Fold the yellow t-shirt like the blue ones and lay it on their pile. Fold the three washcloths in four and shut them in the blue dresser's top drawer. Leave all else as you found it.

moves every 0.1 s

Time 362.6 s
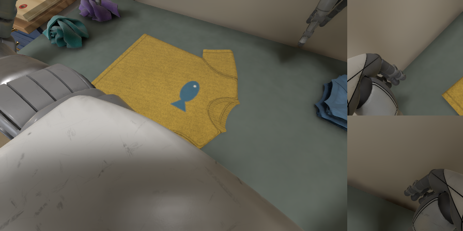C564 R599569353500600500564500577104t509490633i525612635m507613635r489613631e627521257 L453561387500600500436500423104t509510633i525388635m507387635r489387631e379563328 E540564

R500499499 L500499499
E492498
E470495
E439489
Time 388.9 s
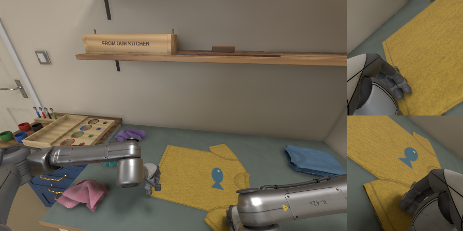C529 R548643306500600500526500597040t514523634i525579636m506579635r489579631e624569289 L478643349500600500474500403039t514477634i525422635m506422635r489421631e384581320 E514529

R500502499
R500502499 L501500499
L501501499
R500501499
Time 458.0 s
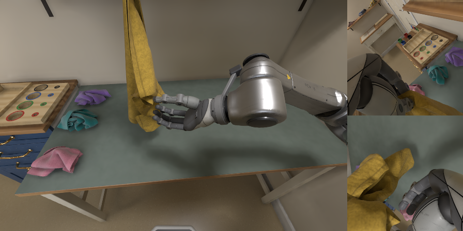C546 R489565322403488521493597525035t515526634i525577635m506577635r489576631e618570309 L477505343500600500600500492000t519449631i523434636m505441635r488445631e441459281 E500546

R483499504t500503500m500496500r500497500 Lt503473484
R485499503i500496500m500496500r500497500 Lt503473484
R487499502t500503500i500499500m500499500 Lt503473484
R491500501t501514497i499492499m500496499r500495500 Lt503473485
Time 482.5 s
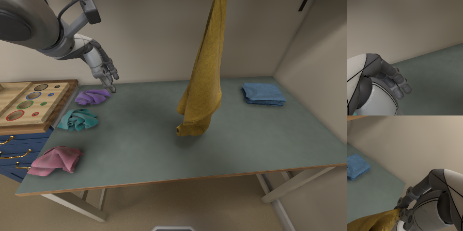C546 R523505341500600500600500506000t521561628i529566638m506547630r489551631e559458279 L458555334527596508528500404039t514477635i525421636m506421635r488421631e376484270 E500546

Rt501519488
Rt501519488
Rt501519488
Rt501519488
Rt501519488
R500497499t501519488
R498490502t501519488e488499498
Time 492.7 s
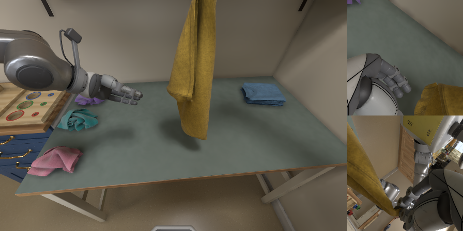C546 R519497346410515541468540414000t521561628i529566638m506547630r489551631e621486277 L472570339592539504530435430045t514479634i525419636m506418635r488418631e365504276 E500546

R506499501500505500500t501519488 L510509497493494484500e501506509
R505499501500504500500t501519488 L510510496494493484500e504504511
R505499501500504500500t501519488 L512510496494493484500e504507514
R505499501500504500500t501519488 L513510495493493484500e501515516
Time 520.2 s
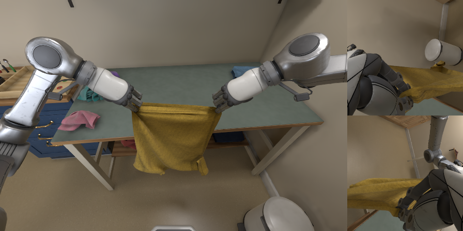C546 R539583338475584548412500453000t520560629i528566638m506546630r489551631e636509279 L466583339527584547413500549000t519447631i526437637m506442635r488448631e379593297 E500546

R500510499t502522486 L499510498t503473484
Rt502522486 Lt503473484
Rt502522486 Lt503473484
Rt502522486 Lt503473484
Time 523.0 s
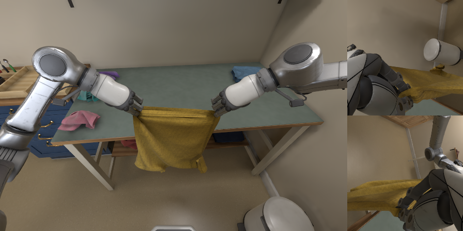C546 R539586339475584548412500453000t520560629i528566638m506546630r489551631e636510280 L466586339527584547413500549000t519447631i526437637m506442635r488448631e378595295 E500546

Rt502522486 Lt503473484
Rt502522486 Lt503473484
Rt502522486 Lt503473484
Rt502522486 Lt503473484
Rt502522486 Lt503473484
Rt502522486 Lt503473484 B503500500
Rt502522486 Lt503473484 B510500500
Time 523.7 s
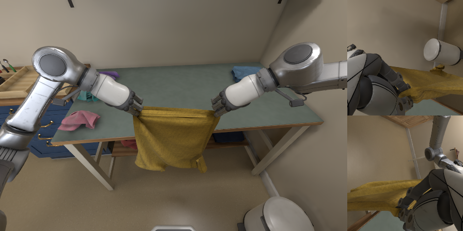C546 R539586339475584548412500453000t520560629i528566638m506546630r489551631e636510280 L466586339527584547413500549000t519447631i526437637m506442635r488448631e378595296 E500546

Rt502522486 Lt503473484 B520500500
Rt502522486 Lt503473484 B529500500
R500501502t502522486 Lt503473484 B537500499
Rt502522486 Lt503473484 B543500499
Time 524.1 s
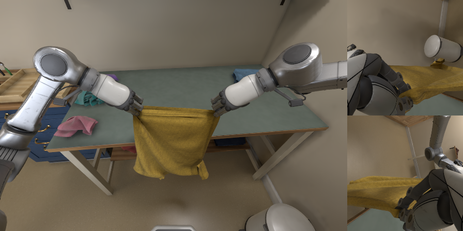C546 R539586339475584548412500453000t520560629i528566638m506546630r489551631e636511283 L466586340527584547413500549000t519447631i526437637m506442635r488448631e379595299 E500546

Rt502522486 Lt503473484 B548500499
Rt502522486 Lt503473484 B553500500
Rt502522486 Lt503473484 B556500499
Rt502522486 Lt503473484 B556500499
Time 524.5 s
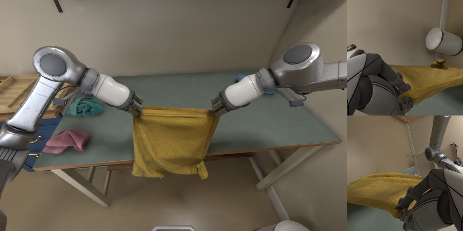C546 R539586339475584548412500453000t520560629i528566638m506546630r489551631e636510280 L466586339527584547413500549000t519447631i526437637m506442635r488448631e378595296 E500546

Rt502522486 Lt503473484 B555500499
Rt502522486 Lt503473484 B554500500
Rt502522486 Lt503473484 B551500500
Rt502522486 Lt503473484 B546500499
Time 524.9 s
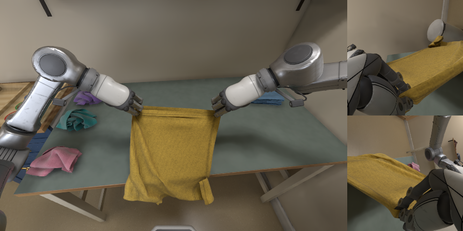C546 R539586338475584548412500453000t520560629i528566638m506546630r489551631e636510280 L466586339527584547413500549000t519447631i526437637m506442635r488448631e378595295 E500546

Rt502522486 Lt503473484 B539500499
Rt502522486 Lt503473484 B532500500
Rt502522486 Lt503473484 B524500500
Rt502522486 Lt503473484 B515500500
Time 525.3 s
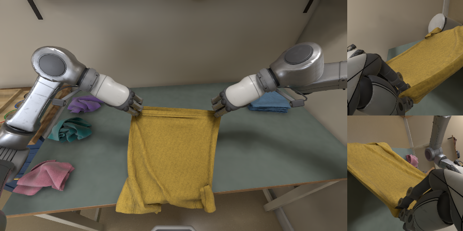C546 R539586338475584548412500453000t520560629i528566638m506546630r489551631e636510279 L466586339527584547413500549000t519447631i526437637m506442635r488448631e378595294 E500546

Rt502522486 Lt503473484
Rt502522486 Lt503473484
Rt502522486 Lt503473484
Rt502522486 Lt503473484
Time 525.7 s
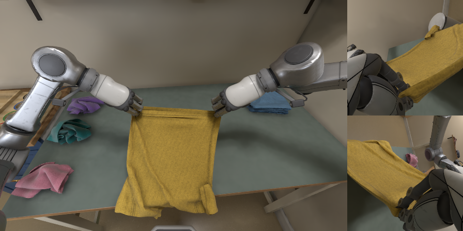C546 R539586338475584548412500453000t520560629i528566638m506546630r489551631e636510280 L466586339527584547413500549000t519447631i526437637m506442635r488448631e378595295 E500546

Rt502522486 Lt503473484
Rt502522486 Lt503473484
Rt502522486 Lt503473484
Rt502522486 Lt503473484
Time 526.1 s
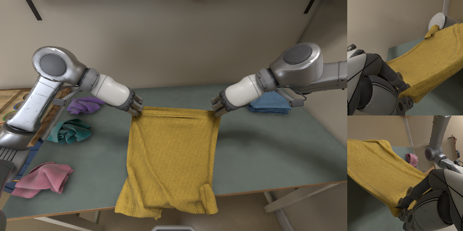C546 R539586339475584548412500453000t520560629i528566638m506546630r489551631e636510280 L466586339527584547413500549000t519447631i526437637m506442635r488448631e378595295 E500546

Rt502522486 Lt503473484
Rt502522486 Lt503473484
Rt502522486 Lt503473484
Rt502522486 Lt503473484
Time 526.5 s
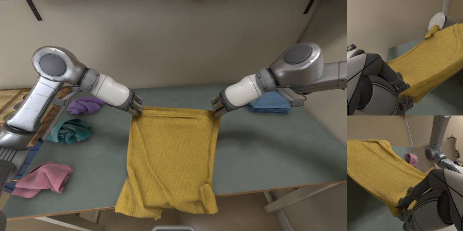C546 R539586339475584548412500453000t520560629i528566638m506546630r489551631e636510280 L466586339527584547413500549000t519447631i526437637m506442635r488448631e378595295 E500546

Rt502522486 Lt503473484
Rt502522486 Lt503473484
Rt502522486 Lt503473484
R500501502500501500500t502522486 L500501502500499500500t503473484
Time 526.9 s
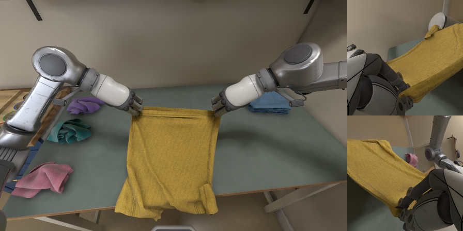C546 R539586339475584548412500453000t520560629i528566638m506546630r489551631e636510280 L466586339527584547413500549000t519447631i526437637m506442635r488448631e378595295 E500546

R500506513500502500500t502522486 L500506513500497500500t503473484
R499510523500504500500t502522486 L500510523500496500500t503473484
R499513528500505500500t502522486 L499512528500495500500t503473484
R499513529500505500500t502522486 L499513528500495500500t503473484
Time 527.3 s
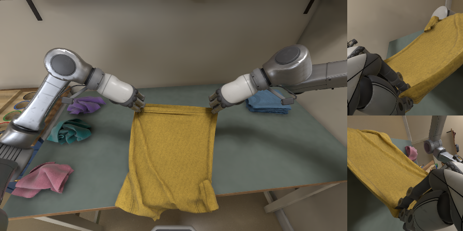C546 R539590347477584549409499458000t520560629i528566638m506546630r489551631e633513286 L466590348524584548410501544000t519447631i526437637m506442635r488448631e380596296 E500546

R500513527501505500500t502522486 L499514527501495500500t503473484
R500513526501505500500t502522486 L500513526501495500500t503473484
R500514527501505499500t502522486 L500513526501495501500t503473484
R499515527500505499500t502522486 L500514526500494501500t503473484
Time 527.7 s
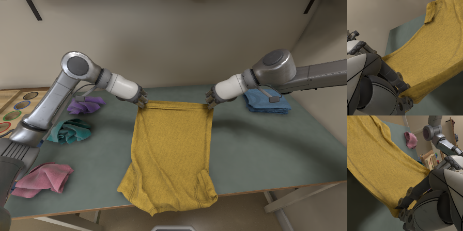C546 R539596359481584550407500464000t520560629i528566638m506546630r489551631e630517293 L466596360520584550407500538000t519447631i526436637m506443635r488448631e383597298 E500546

R499515527500505500500t502522486 L500515527500494500500t503473484
R500514526500505500500t502522486 L500515526500494500500t503473484e512506506
R500515526499506500500t502522486 L500515526500494500500t503473484
R500515526499506499500t502522486 L500515525499494501500t503473484
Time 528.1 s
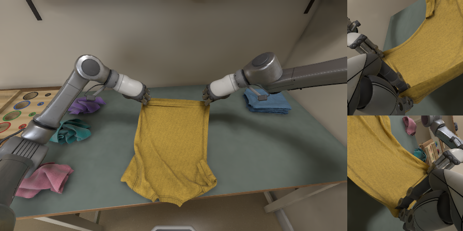C546 R539603371484585550404499471000t520560629i528566638m506546630r489551631e625522301 L466603371516585550404500530000t519447631i526436637m506443635r488448631e387599300 E500546

R500516526500506499500t502522486 L500516525499494501500t503473484
R499516526500506500500t502522486 L500516526499494500500t503474484
R500517525499506500500t502522486 L500516526499494500500t503474484
R500516525499506499500t502522486 L500516526500494501500t503473484
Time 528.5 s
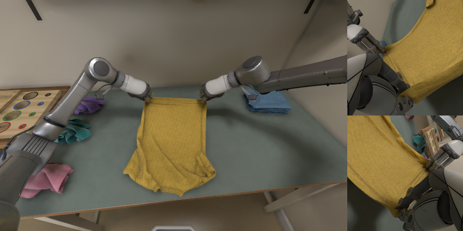C546 R539611382489586550402500479000t520560629i528566638m506546630r489551631e620528307 L466611383511586549402501522000t519447631i526436637m506443635r488448631e392599304 E500546

R500516525499506499500t502522486 L500516526500494501500t503473484
R499516526499506500500t502522486 L500516526499494500500t503474484
R500516526499506500500t502522486 L500515526499495500500t503474484
R500516526499505499500t502522486 L500515526499495500500t503474484
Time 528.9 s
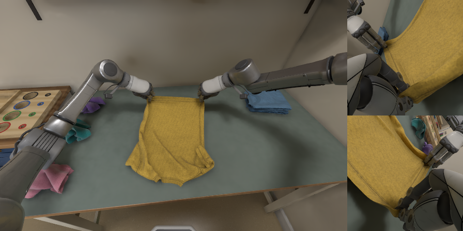C546 R539618394494587548401500487000t520560629i528566638m506546630r489551631e614534314 L466618394507587548401500514000t519447631i526436637m506443635r488448631e398599308 E500546

R500515526499505499500t502522486 L501515526499494500500t503474484
R500515526500505500500t502522486 L500516526499494501500t503474484
R500515526500505500500t502522486 L500515526500495501500t503474484
R500516525499505500500t502522486 L500515526500495500500t503474484
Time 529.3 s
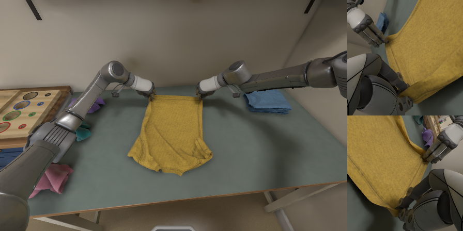C546 R539625405497588547400500494000t520560629i528566638m506546630r489551631e606541320 L466625405503589546400500507000t519447631i526436637m506443635r488448631e405597312 E500546

R499515526499506500500t502522486 L500516526499495500500t503474484
R499514522499505500500t502522486 L500514522499495500500t503474484
R500507512500503499500t502522486 L500507512t503474484
Rt502522486 L500501503t503474484
